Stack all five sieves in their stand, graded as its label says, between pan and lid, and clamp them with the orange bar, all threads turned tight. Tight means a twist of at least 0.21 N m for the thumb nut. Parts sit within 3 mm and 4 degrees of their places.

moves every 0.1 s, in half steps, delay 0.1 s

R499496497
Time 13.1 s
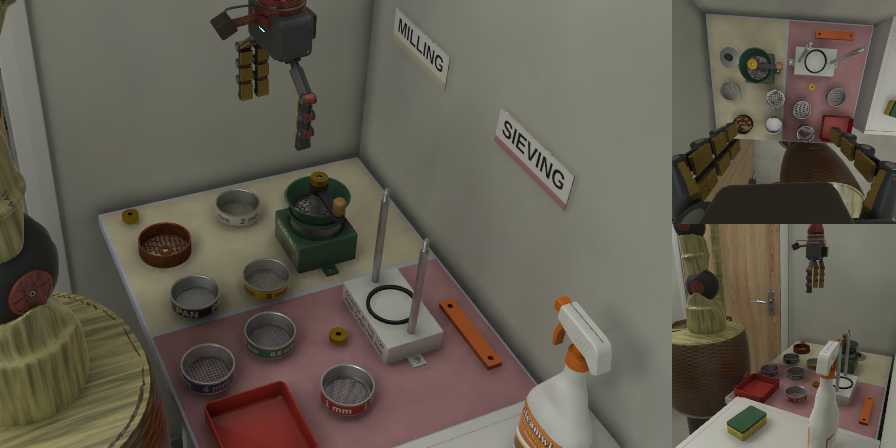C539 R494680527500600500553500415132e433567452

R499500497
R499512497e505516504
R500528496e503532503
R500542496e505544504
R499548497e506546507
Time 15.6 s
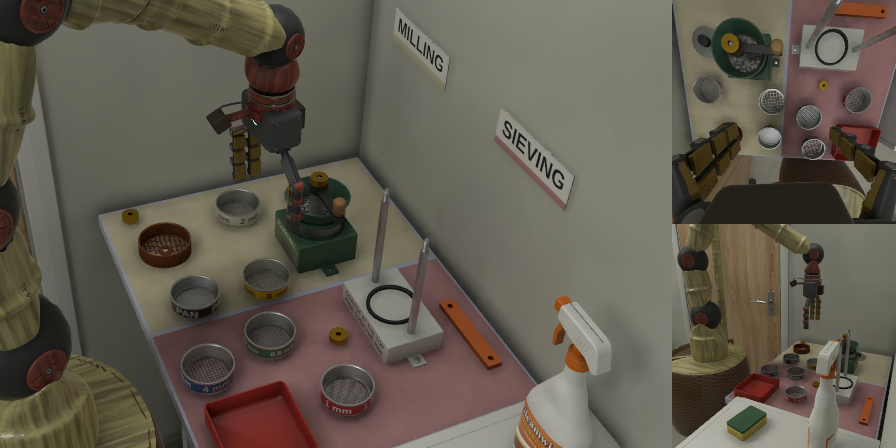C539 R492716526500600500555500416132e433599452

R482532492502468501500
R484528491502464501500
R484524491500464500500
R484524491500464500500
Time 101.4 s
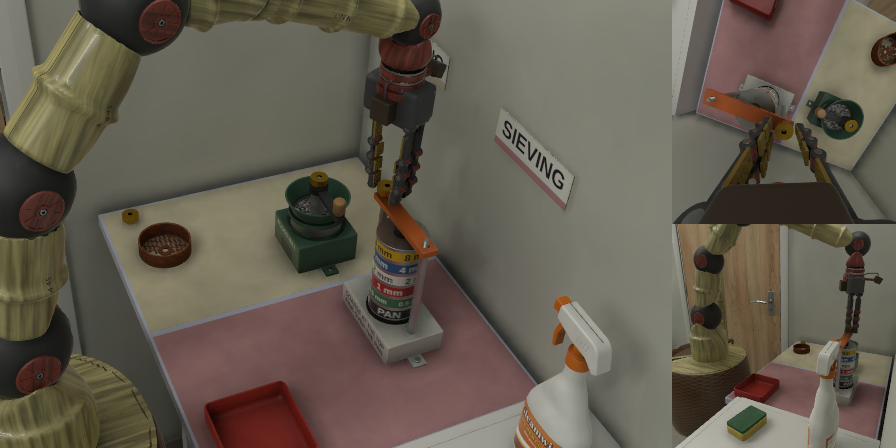C539 R537708533500600500422500562036e459608468

R499496497500406500500
R499496497500386500500
R499498497500384500500
R500496496502384501500
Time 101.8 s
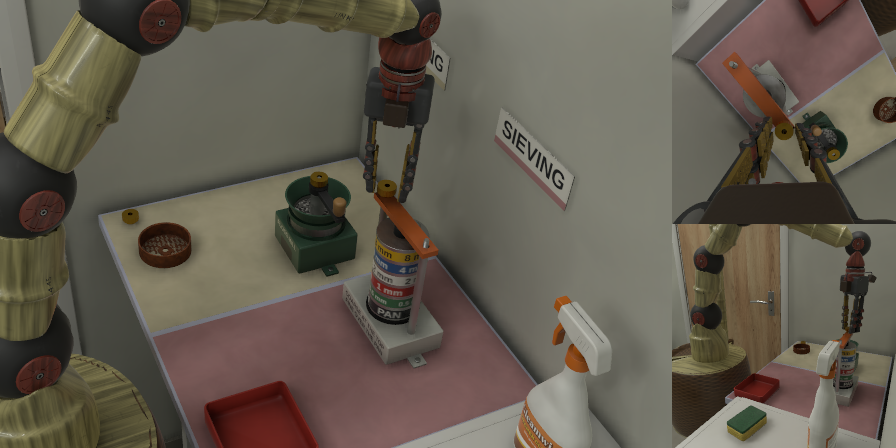C539 R537708533500600500400500504036e459608469

R499496497502384501500
R499496497500384500500
R499498497500384500500
R499496497500384500500
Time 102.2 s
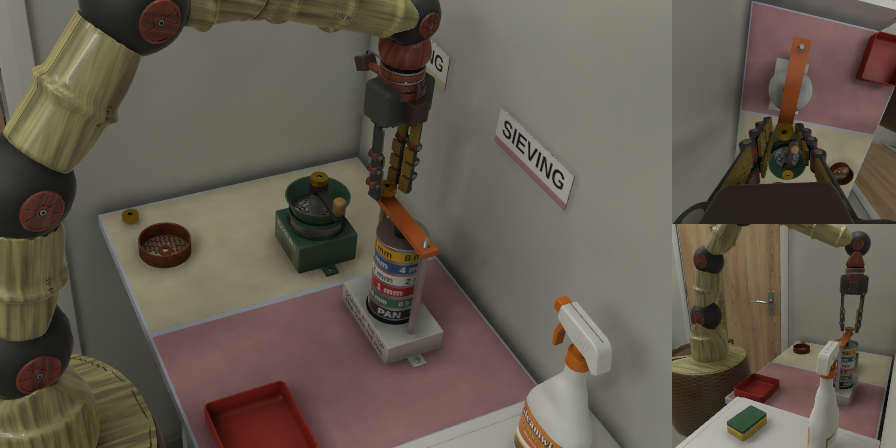C539 R537707533500600500431500428036e459608468

R500496496502386501500
R500496496502386501500
R500496496500384500500
R499496497500384500500
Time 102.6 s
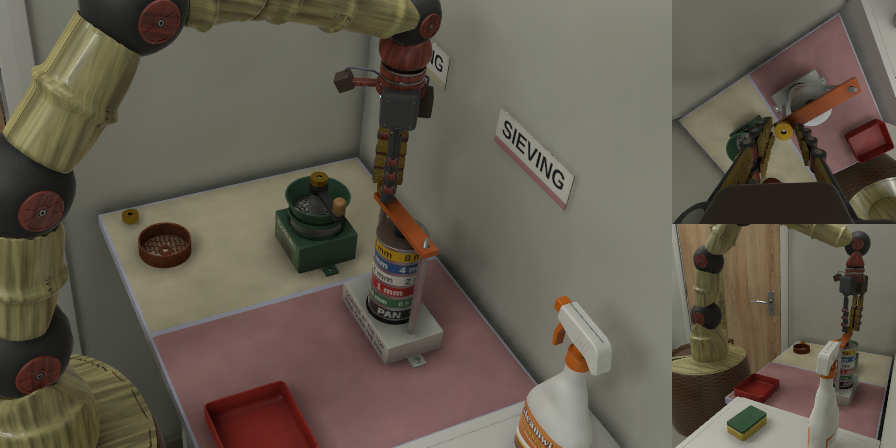C539 R537707533500600501506501400036e459608468

R498496499500384500500
R499498497500384500500
R499496497500384500500
R499496497500384500500
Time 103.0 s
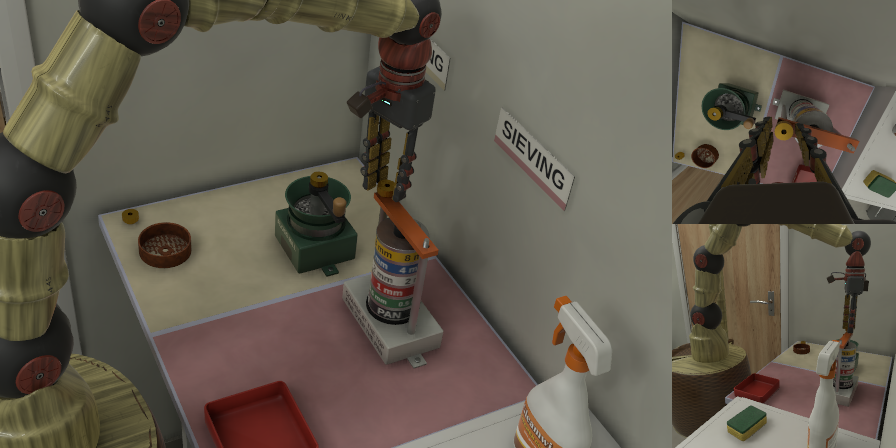C539 R537707533500600500579500438036e459608468

R499496497502384501500
R500498496502386501500
R500496496500386500500
R499496497500384500500
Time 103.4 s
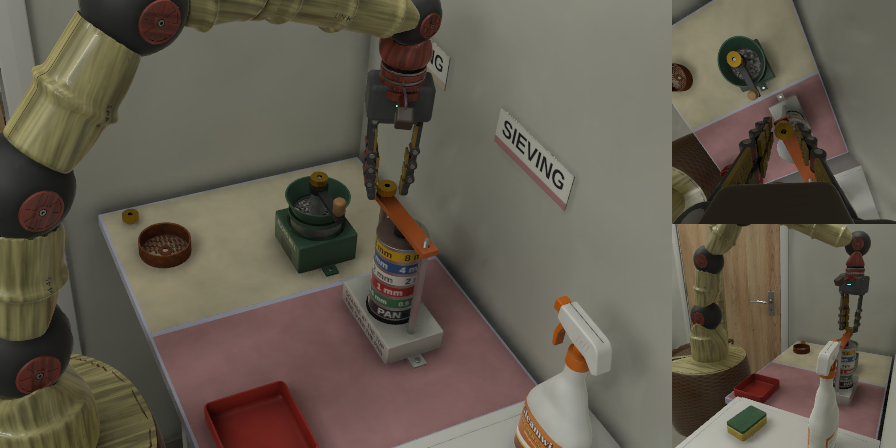C539 R537707533500600500599500517036e459608468

R498496499500384500500
R499498497500384500500
R500496496502384501500
R500496496502384501500
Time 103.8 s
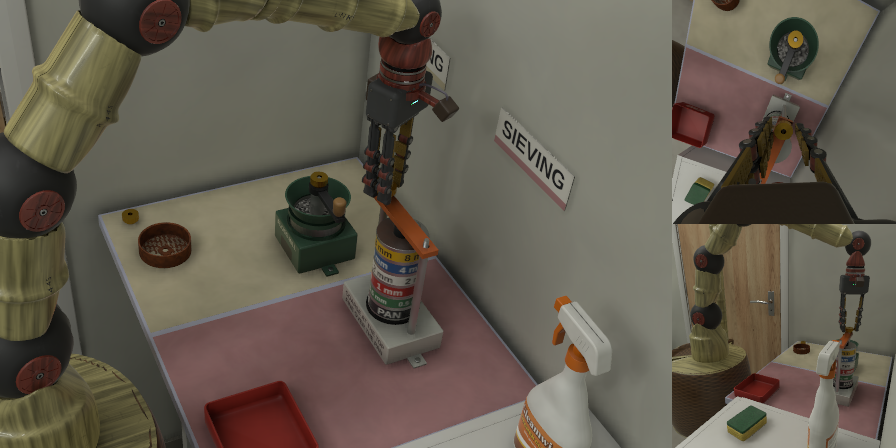C539 R537707533500600500553500585036e459608469

R499496497502384501486
R499496497500384500500
R499496497500392500500
R499496497500432500500
